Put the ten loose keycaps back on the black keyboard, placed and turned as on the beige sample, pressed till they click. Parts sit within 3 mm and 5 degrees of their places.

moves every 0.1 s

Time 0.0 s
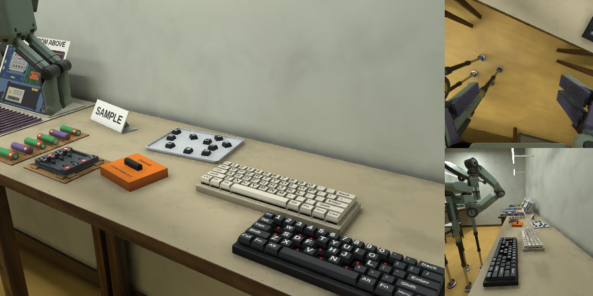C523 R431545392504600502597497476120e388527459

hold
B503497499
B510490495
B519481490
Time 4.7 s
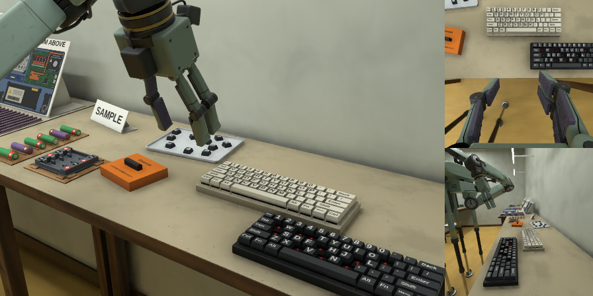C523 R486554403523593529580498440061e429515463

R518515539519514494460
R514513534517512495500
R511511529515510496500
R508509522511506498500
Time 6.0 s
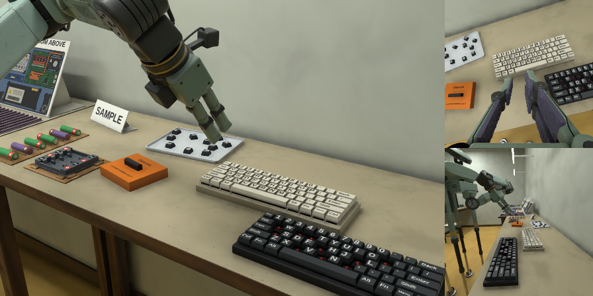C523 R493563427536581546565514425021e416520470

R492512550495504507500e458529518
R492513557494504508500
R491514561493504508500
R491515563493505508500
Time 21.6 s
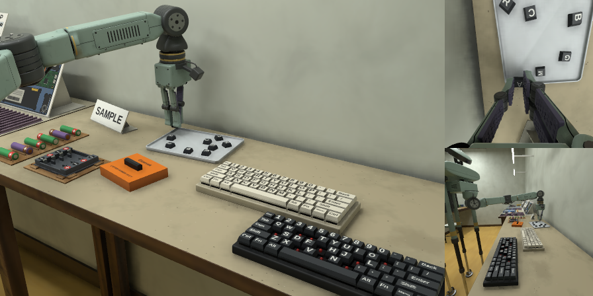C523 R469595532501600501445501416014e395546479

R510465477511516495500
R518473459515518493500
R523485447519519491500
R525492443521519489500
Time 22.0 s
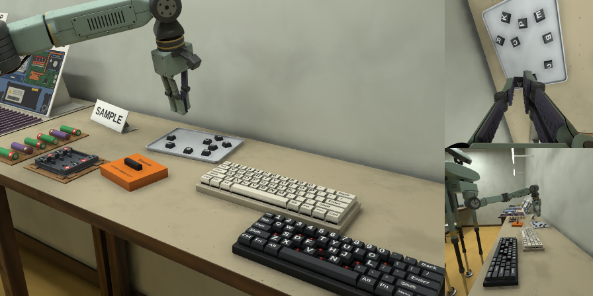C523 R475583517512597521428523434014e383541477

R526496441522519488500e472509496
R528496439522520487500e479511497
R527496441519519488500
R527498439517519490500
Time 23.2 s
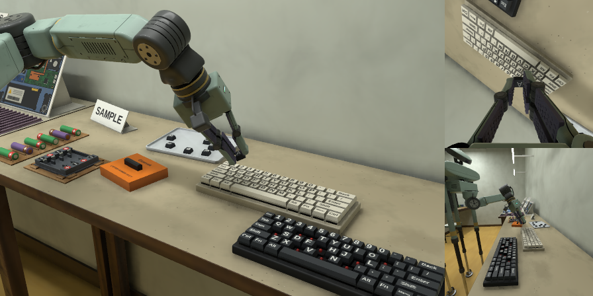C523 R506582442544587522410542515014e403537477

R523504439491519525500
R522504439492519524500
R523505438494520522500
R522508443496519519500
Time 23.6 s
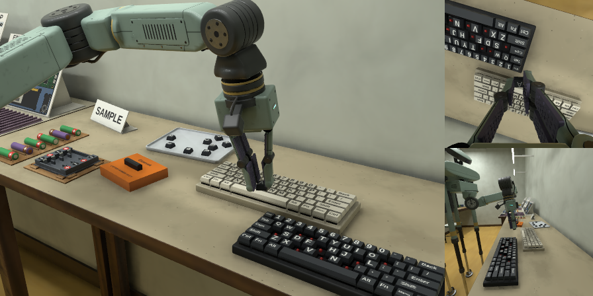C523 R515584417515599504408512537014e433533468

R516516459498517514500
R508524479499514509500
R502522493499509504500
R500515498499506501500
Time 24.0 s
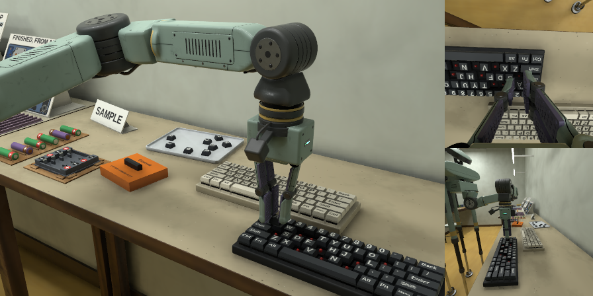C523 R519592405499600500416499555014e448537460

R500507500500503499504
hold
hold
hold
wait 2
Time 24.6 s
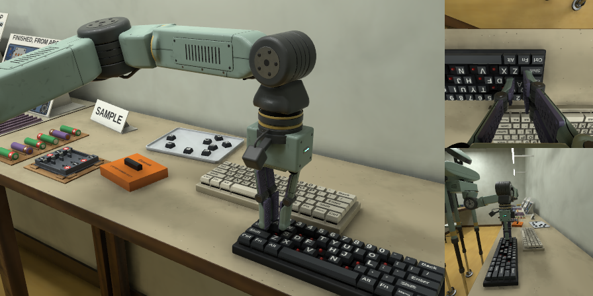C523 R519594405500600500418500557014e448538460

R500504501
R499507501
R499507500
R500504500500499500514
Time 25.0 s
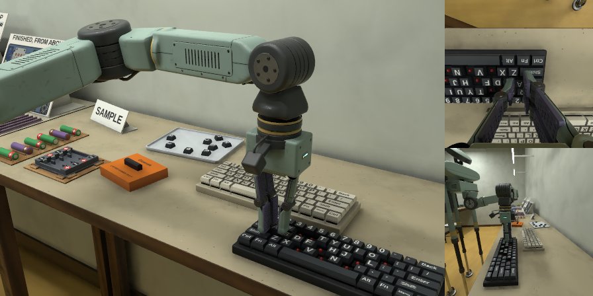C523 R519596405500600500418500557014e447539460

R500502500500499500507
hold
hold
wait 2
R498497502502500502500
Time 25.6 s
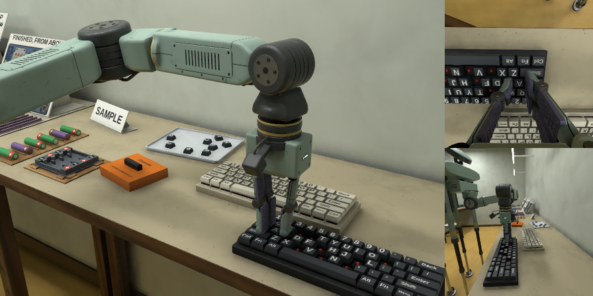C523 R519596405500600500417500556021e447539461

R496495503503500505500
R494496504504500506500
R494499505504500506500
R496504504
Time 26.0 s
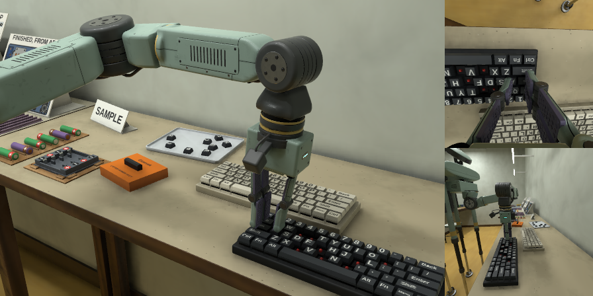C523 R517595407492600506418490556021e449537459

R498508501
R499508500
hold
hold
R499497500
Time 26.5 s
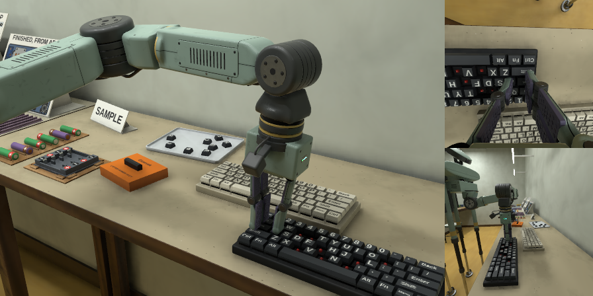C523 R517596407493600506418491556021e449537459

R499488501
R498477507501500497500
R496470516501499492500
R490477534503498485500e458492525
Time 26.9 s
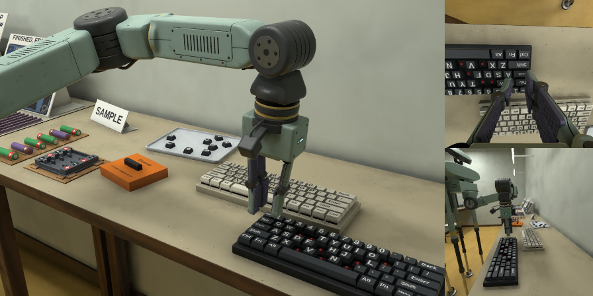C523 R516588410497600506417494556021e445533461

R486487551505497479500
R483495559508497476500
R482495562511497476500
R482496561512497479500
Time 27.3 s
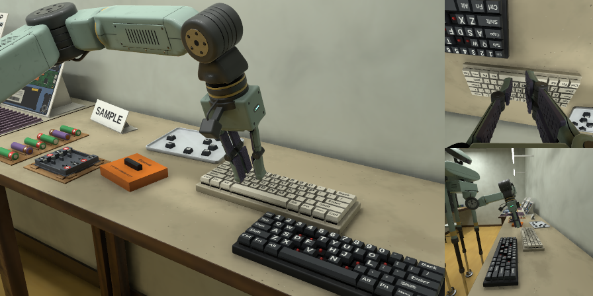C523 R509584433529594518416515553021e418533474

R483497560511496484500
R482499560508495492500e449508507
R481499560505495499500e460506503
R480501560500495507500e473503501
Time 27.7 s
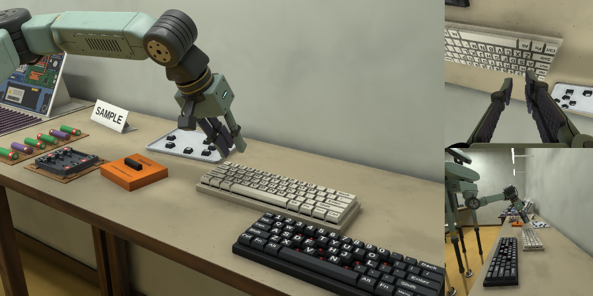C523 R502583458540587530416521550021e395536477

R480503559495496513500
R479504560489496517500
R479505559486496519500
R480511557484496518500
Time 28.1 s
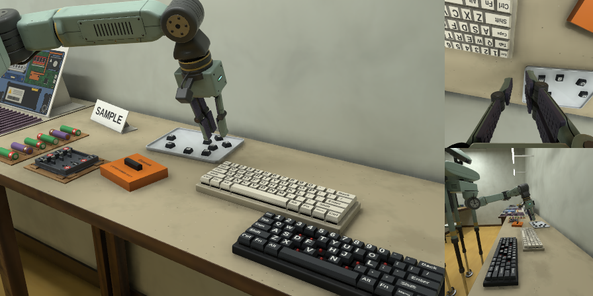C523 R494585483519596520410508543021e393536477

R483518549484496516500
R489526531487496512500
R495530513491497508500
R499526502496498503500
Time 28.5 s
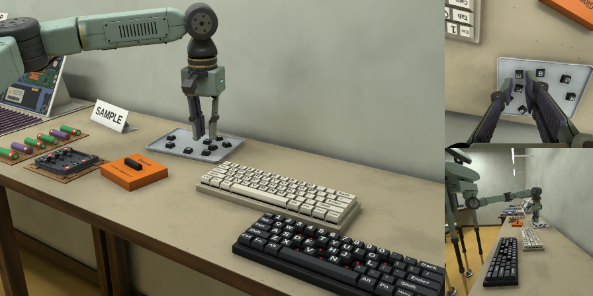C523 R489595497501600501407500538021e400540478

R500516500
R500507499
hold
hold
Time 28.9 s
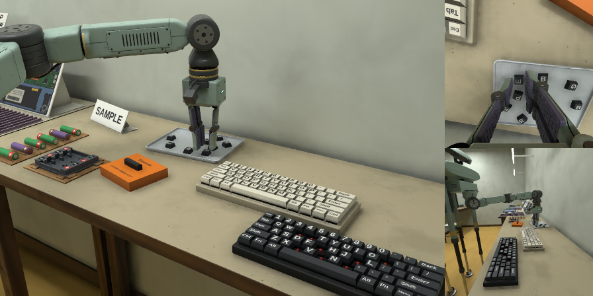C523 R489599497500600500407500537021e400543478

hold
R500504501
R500508501
R500508501
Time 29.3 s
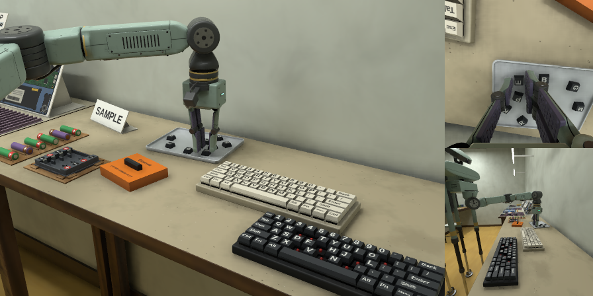C523 R489601497500600500407500537021e400543478

R500505500
hold
hold
hold
R500500500500500500487
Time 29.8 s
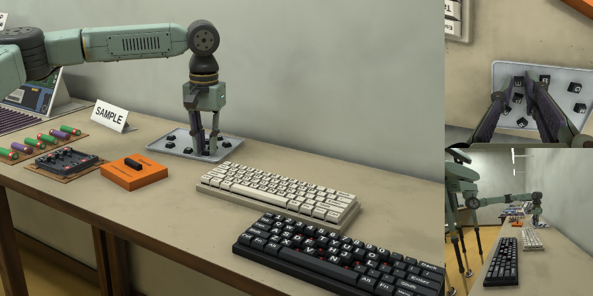C523 R489601497500600500407500537021e400544478

hold
hold
hold
hold
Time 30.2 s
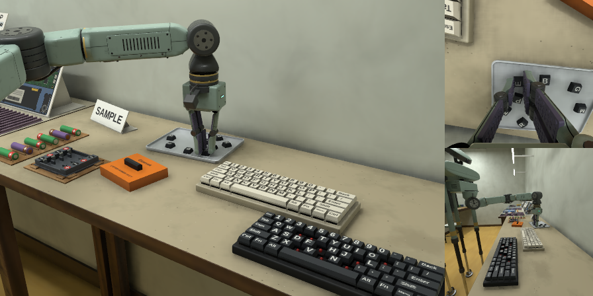C523 R489601497500600500407500537014e400544478

hold
hold
R500500500500500500504
hold
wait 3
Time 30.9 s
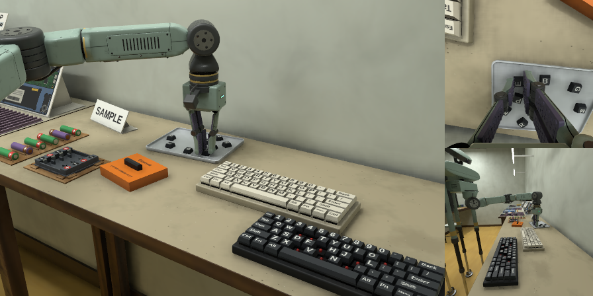C523 R489601497500600500407500537014e400544478

R500492500
R500482500500499500500
R501468498502494498500
R504461493505488494500e492483498
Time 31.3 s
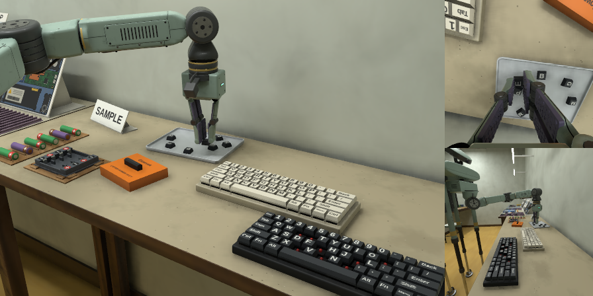C523 R489592496502600502405501532014e400541478

R512464475509483489500e487485498
R521474457512480483500
R527486445511479478500
R530492439508480474500
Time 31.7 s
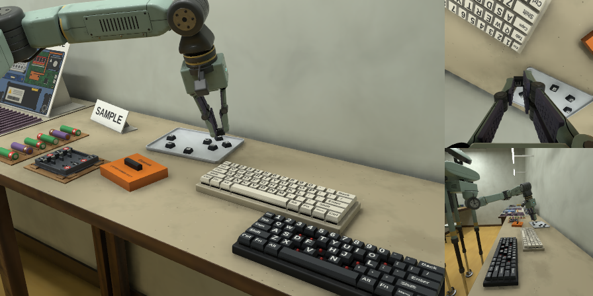C523 R498583478525595521403524506014e394535477

R529497439503481475500
R529498438498482476500
R529499437491482481500e528511501
R528499437485483488500
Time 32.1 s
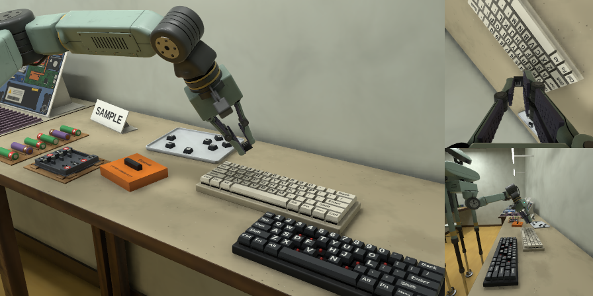C523 R509582452545585526416550480014e399536477

R528501437481483497500
R527503437479482505500
R526504438479481513500
R526504436480480519500
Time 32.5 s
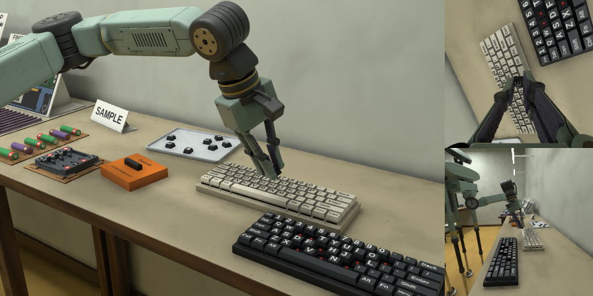C523 R520583427530595510422531446014e424537473

R526506437484479521500
R524508440488479520500
R517516458494482516500
R509523477497484511500
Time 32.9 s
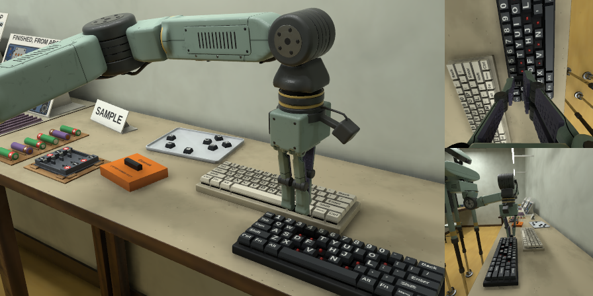C523 R528588405502600501436502423014e451536457

R503523492498489505500
R501516498499493501500
R500508500
hold
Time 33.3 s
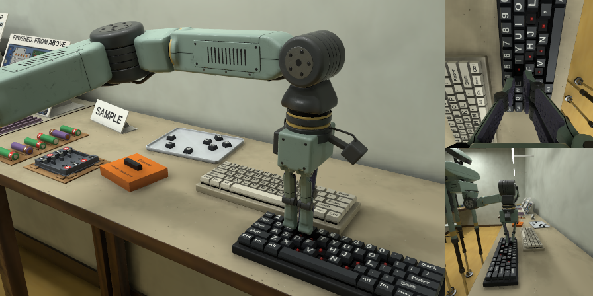C523 R529594404500600500443500418014e454539455

hold
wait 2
R499503501
R499506501
R499507500
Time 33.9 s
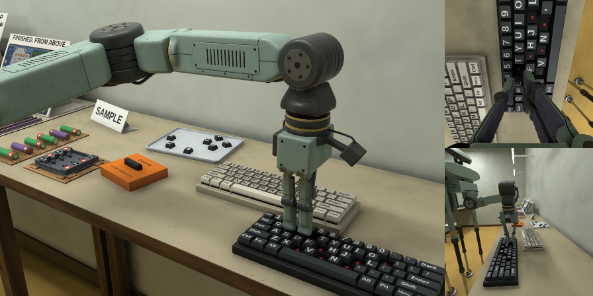C523 R529595405500600500443500418014e454540455

R500505500500500500515
R500503500500500500507
hold
R500500500
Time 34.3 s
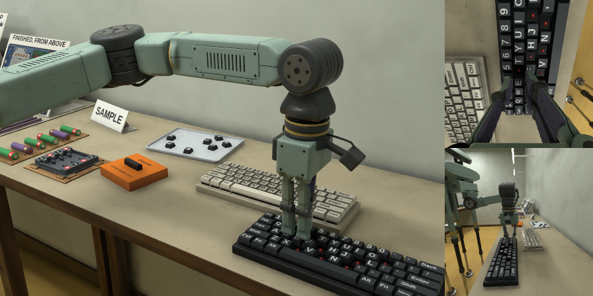C523 R529596405500600500443500418021e454540455

hold
hold
R499497498498500502500
R497495495495500503500
R495496493494500504500
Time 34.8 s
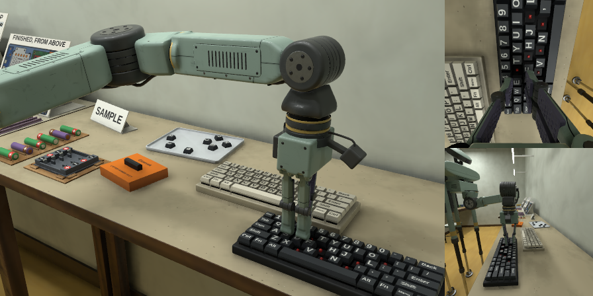C523 R528595404498600497443496418021e454541455

R495499493495500504500
R497505495
R499509498498500501500
R500507500
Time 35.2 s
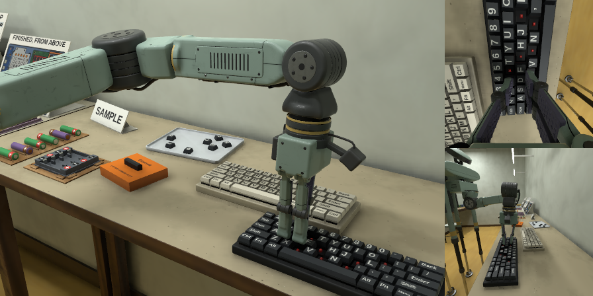C523 R527596402494600492443490418021e454543455

hold
hold
R500497500
R499488501500500500500e498497501
